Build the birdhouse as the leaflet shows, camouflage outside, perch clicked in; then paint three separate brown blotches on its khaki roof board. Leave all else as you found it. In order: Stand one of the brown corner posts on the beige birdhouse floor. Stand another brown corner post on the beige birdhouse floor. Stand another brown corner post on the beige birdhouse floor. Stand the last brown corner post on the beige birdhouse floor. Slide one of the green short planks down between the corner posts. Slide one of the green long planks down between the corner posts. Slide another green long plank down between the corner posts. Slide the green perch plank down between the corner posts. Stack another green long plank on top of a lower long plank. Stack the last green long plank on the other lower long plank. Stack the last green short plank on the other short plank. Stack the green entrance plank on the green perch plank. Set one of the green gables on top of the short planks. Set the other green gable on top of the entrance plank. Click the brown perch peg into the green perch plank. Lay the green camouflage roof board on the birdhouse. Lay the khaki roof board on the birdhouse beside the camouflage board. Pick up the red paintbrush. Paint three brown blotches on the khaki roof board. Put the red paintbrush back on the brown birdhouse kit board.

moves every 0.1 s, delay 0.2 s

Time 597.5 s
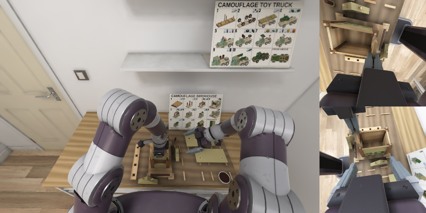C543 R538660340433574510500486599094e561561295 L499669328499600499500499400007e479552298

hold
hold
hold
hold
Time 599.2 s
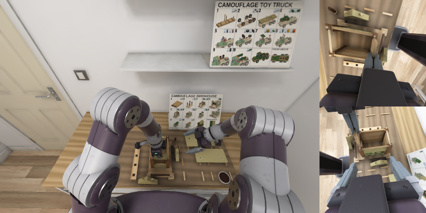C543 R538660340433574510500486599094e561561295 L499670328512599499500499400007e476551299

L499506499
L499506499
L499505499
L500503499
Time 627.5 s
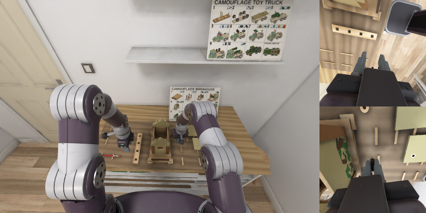C543 R535701367500600500599500512012e538585328 L455667337500600499500499400036e454550301

R504499466522500503500
R504498458528500504500
R502497456531501505500
R492496462528502506500
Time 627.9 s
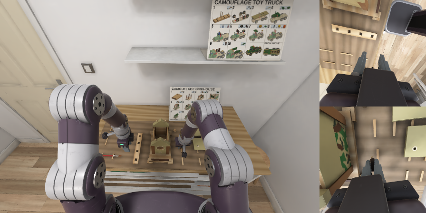C543 R536701356497596527599500512012e539578323 L455667337500600500500500400036e454549301

R481496472522504508500
R467496484516505511500
R456497494511505513500
R449498500507505514500
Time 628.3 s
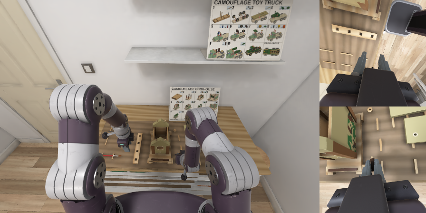C543 R531699341491580560600505508012e535584318 L455667337500600500500500400036e454550302

R448497502505506515500
R455497502503505514500
R464497502502503511500
R476498501502502507500
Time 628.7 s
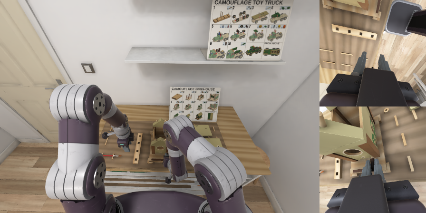C543 R513698341483571568597522501012e516589312 L455667337500600500500500400036e454550301

R487499500501501504500 L501499499
R495499500
hold
hold
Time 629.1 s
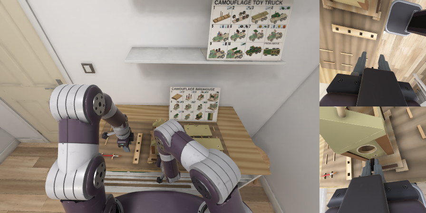C543 R502698342478567571594533498012e508590307 L455667337500600500500500400036e454550302

hold
hold
hold
R501500499
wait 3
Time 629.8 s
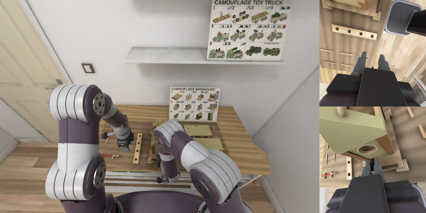C543 R502698342477567571594533499012e508590307 L455667337500600500500500400036e454549301

R501501499
R501503500
R502507501
R502511502
R502512502501500500500
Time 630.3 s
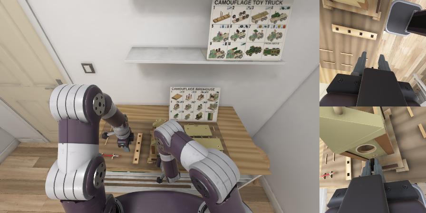C543 R502699342477567571594533499012e508591308 L455667337500600500500500400036e454549301

R502511502
R501508502
R501504502
R501501503
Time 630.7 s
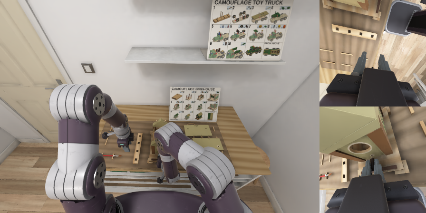C543 R503704344478566571594533499012e508597310 L455667337500600500500500400036e454549301

R501500504
R501499504
R500499503
R500499502
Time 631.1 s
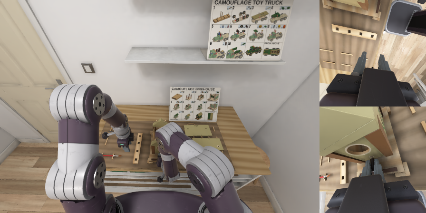C543 R503705345477566571594533499012e509598311 L455667337500600500500500400036e454549301

hold
hold
hold
R501499502
hold
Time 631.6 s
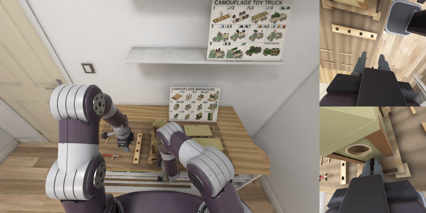C543 R503705346477566571594533499012e510598312 L455667337500600500500500400036e454550302

R501499504
R501499506501500500500
R501499507
R501499507
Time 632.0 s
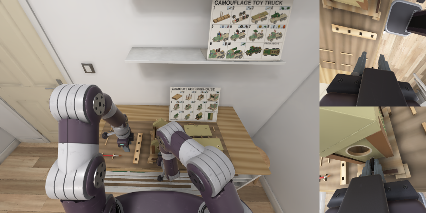C543 R503705347477567571594533499012e510598312 L455667338500600500500500400036e454550302

R501499506
hold
hold
hold
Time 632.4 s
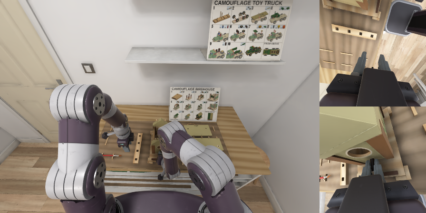C543 R503705348477567571594533500012e511598313 L455667338500600500500500400036e454550302

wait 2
R501499504
R501499502
R501499500
R501500498
R501500497
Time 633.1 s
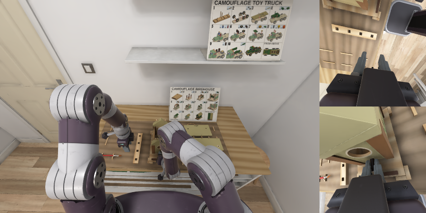C543 R503705348477567571594533500012e511598313 L455667338500600500500500400036e454550302

R501499497
R501499497
hold
hold
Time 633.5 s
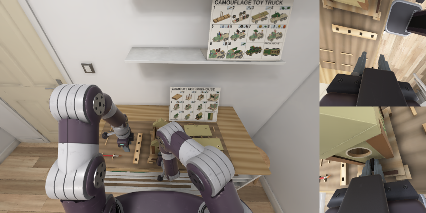C543 R503705347477566572594533500012e510598312 L455667337500600500500500400036e454550301

hold
hold
hold
hold
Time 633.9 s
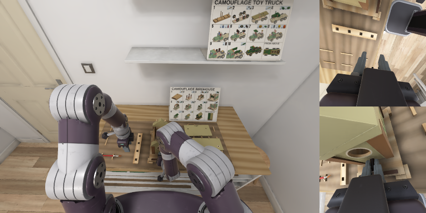C543 R503705347477566572594533500012e510598312 L455667337500600500500500400036e454549301

R501499499500500500518
hold
hold
R500499499
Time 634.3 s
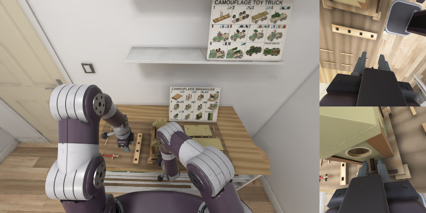C543 R503705346477566572594533500030e510598312 L455667337500600500500500400036e454549301

hold
R502496496
R504493493
R509489491500500499500
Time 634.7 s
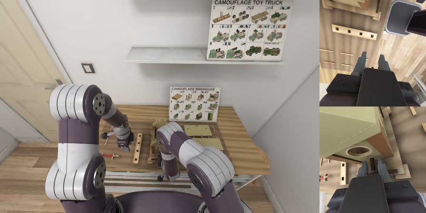C543 R503705346477566572594533500030e510598312 L455667337500600500500500400036e454549301

R516487488499499497500
R527488489498497493500
R540492492498496489500
R551496496496495485500
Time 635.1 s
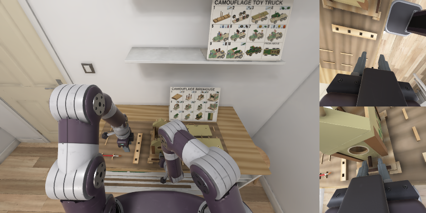C543 R508700342478568570595530500030e512594311 L455667337501600500500500400036e454549301

R557500498494494483500
R551501502492493485500
R539501508490494487500
R523502520484497490500
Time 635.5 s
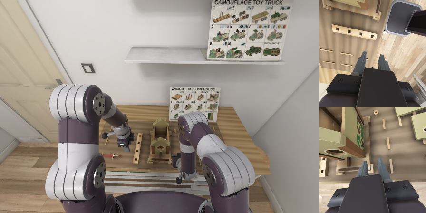C543 R529699340488576564599510508030e529588316 L455667337500600500500500400036e454550301

R508502532478499493500
R499502543472499495500
R496501548469500496500
R496498543472501496500
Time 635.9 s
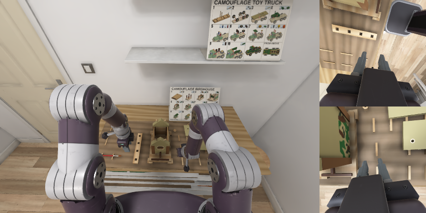C543 R537701351495591541599500512030e540580320 L455667337500600500500500400036e454549302

R495497532477500497500
R498498519485500498500
R499499508493500499500
R500499502498500500500
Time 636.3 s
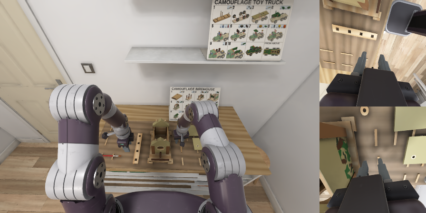C543 R535701368500600504599500512030e539583326 L455667337500600500500500400036e454549301

R500499499
hold
hold
R502495496500496500500 L507498499500500500508
R504489491500490500514 L515496499
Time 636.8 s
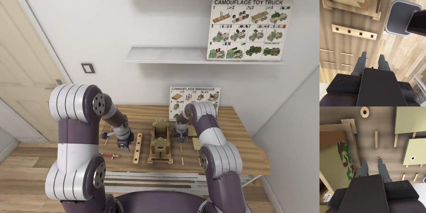C543 R535701369500600500599500512030e539586329 L455667337500600500500500400036e454549301

R508480483500480500500 L528493499
R511472475500471500500 L541491499
R514465469500463500500 L549490499500501500500
R515460466500459499500 L549490499
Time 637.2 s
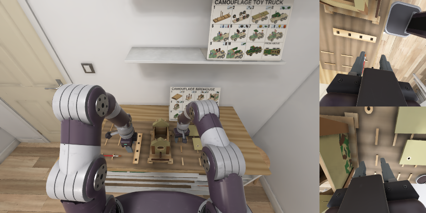C543 R537696366500600500596500528044e540581326 L461665337500600500500500400044e458549300

R515458465499457499500 L539492499
R515458464499456499500e510460469 L526494499e508501498
R514460465499457500500 L513497500e506501499
R513463468499461499500 L504498500e502501500
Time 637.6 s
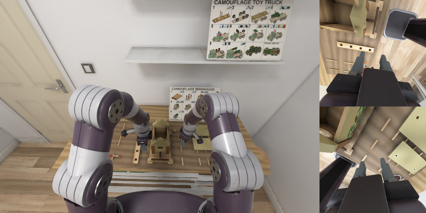C543 R542680353500600501565499576044e543564314 L480662337499600500499500400044e467548298

R511470474498469499500 Le500501500
R508478480498477499500 L500499499
R504487489499487500500
R501494495499495500500
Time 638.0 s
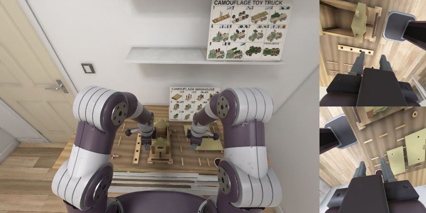C543 R548665340500600501514499599044e547550300 L484661338500600499499499400044e468549298

hold
R500499499
hold
hold
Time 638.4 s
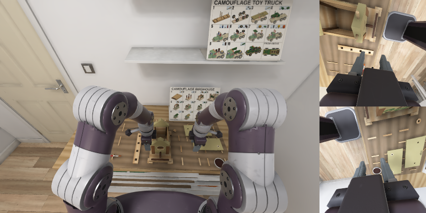C543 R549662337500600500501500600044e548548296 L484661338500600499499499400044e468549298

hold
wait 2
R498499499
hold
hold
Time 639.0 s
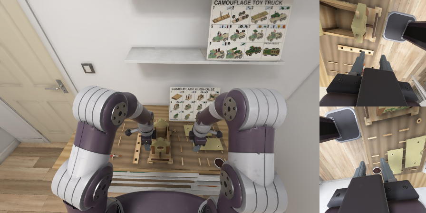C543 R549662337500600499502501600044e548548296 L484661338500600499499499400044e468549298

hold
B502496500
B508485500
R502500500 B516472499
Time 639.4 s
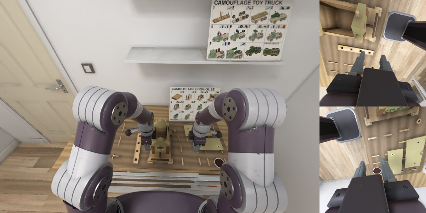C543 R549662337500600499502501600044e548548296 L484661338500600499499499400044e468549298

B522462499
B523459499
B521463499
B515475499
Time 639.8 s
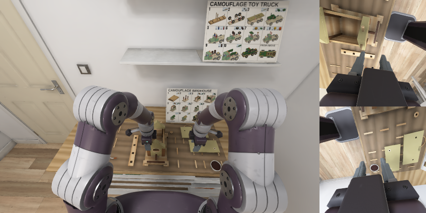C543 R550661337500600500502500600044e550548297 L485661338500600500499500400044e470549299

B506489500
hold
hold
hold
